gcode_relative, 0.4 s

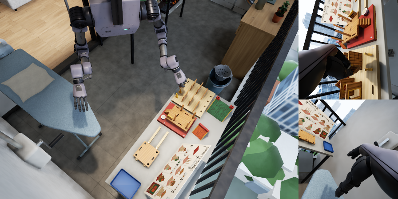R 418 -301 260, 39 -10 -91, 92 9 39, 96, tips 15 -12 123, 26 105 124, 5 106 125, -16 106 122, -40 102 103. L 317 445 117, 5 50 -86, -99 11 0, 1, tips 14 -38 125, 21 -54 126, 5 -55 126, -12 -41 57, -28 -39 52. Base. Camera 1121 -120 1381, -49 18 -85, 26 97 6

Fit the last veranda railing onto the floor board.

T2 G91 G1 X74.6 Y-47.6 Z-0.3 A-0.1 B0.4 C-23.8 S0.0
T2 M100 (ring) -0.1 -2.2 -1.1
